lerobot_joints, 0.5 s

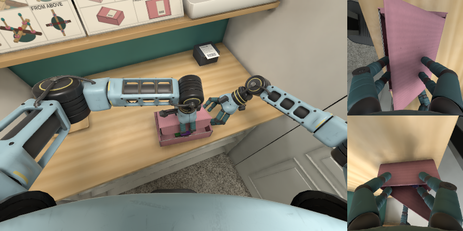R joints 41 50 -60 88 -81 65 15, 460 -159 69, -7 62 -78, -100 -9 1, 54, tips 19 -35 131, 19 35 131, -19 35 132, -19 -38 132. L joints 71 10 -92 94 -117 87 99, 408 -42 109, 12 2 -99, 97 22 12, 61, tips 19 39 131, 19 -38 131, -19 -38 131, -19 38 131. Torso joints 824. Base. Head 0 60. Camera 121 -2 647, 50 0 -86, 0 -100 0
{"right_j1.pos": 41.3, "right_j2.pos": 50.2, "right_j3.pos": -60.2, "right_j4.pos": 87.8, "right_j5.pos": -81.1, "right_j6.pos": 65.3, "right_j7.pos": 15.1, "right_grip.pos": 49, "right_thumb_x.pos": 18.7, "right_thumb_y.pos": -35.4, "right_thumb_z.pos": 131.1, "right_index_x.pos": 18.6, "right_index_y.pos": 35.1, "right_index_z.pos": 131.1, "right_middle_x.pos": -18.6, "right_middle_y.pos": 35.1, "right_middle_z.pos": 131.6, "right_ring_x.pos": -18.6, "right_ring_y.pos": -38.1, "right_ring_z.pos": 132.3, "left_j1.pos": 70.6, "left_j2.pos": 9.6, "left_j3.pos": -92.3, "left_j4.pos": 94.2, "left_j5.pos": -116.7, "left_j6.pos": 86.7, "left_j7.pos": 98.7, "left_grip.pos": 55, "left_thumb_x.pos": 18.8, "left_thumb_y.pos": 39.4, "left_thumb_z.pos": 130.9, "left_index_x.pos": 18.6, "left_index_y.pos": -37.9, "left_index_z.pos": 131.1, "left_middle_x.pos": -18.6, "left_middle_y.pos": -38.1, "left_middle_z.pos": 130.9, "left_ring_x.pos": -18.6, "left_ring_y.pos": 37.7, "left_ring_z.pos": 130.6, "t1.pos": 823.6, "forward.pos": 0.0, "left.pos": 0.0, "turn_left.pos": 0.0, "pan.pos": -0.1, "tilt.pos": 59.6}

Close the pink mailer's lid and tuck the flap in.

{"right_j1.pos": 40.7, "right_j2.pos": 57.2, "right_j3.pos": -57.4, "right_j4.pos": 90.8, "right_j5.pos": -77.9, "right_j6.pos": 65.8, "right_j7.pos": 15.0, "right_grip.pos": 49, "right_thumb_x.pos": 18.7, "right_thumb_y.pos": -35.9, "right_thumb_z.pos": 131.1, "right_index_x.pos": 18.6, "right_index_y.pos": 35.7, "right_index_z.pos": 131.1, "right_middle_x.pos": -18.6, "right_middle_y.pos": 36.0, "right_middle_z.pos": 132.0, "right_ring_x.pos": -18.6, "right_ring_y.pos": -35.4, "right_ring_z.pos": 131.1, "left_j1.pos": 70.4, "left_j2.pos": 9.7, "left_j3.pos": -92.4, "left_j4.pos": 93.9, "left_j5.pos": -116.7, "left_j6.pos": 86.5, "left_j7.pos": 98.5, "left_grip.pos": 56, "left_thumb_x.pos": 18.4, "left_thumb_y.pos": 39.9, "left_thumb_z.pos": 130.9, "left_index_x.pos": 18.6, "left_index_y.pos": -38.9, "left_index_z.pos": 131.1, "left_middle_x.pos": -18.6, "left_middle_y.pos": -37.8, "left_middle_z.pos": 131.4, "left_ring_x.pos": -18.6, "left_ring_y.pos": 37.9, "left_ring_z.pos": 131.6, "t1.pos": 824.0, "forward.pos": 0.0, "left.pos": 0.0, "turn_left.pos": 0.0, "pan.pos": -0.1, "tilt.pos": 59.6}
